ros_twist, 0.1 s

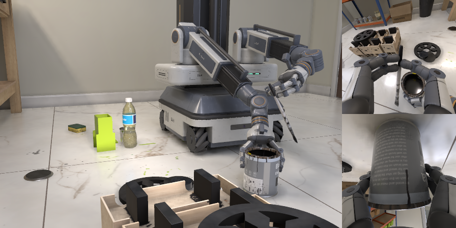R 648 -161 87, 65 -36 -67, 49 87 0, 101, tips 0 -61 146, 12 57 147, -12 56 147. L 672 -151 326, 31 -87 -39, -94 -22 -26, 1, tips 0 11 130, 12 -7 131, -12 -8 131. Camera 1467 -764 454, -93 32 -20, 33 94 0

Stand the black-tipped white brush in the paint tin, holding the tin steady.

right_twist: {linear: {x: 0.000, y: 0.000, z: 0.000}, angular: {x: 0.00, y: 0.00, z: 0.00}}
right_gripper: {position: 0.086}
right_thumb: {thumb_x: 0.000, thumb_y: 0.000, thumb_z: 0.000}
right_index: {index_x: 0.000, index_y: 0.000, index_z: 0.000}
right_middle: {middle_x: 0.000, middle_y: 0.000, middle_z: 0.000}
left_twist: {linear: {x: 0.024, y: -0.078, z: 0.024}, angular: {x: -0.46, y: 0.54, z: -0.04}}
left_gripper: {position: 0.000}
left_thumb: {thumb_x: 0.000, thumb_y: 0.000, thumb_z: 0.000}
left_index: {index_x: 0.000, index_y: 0.000, index_z: 0.000}
left_middle: {middle_x: 0.000, middle_y: 0.000, middle_z: 0.000}
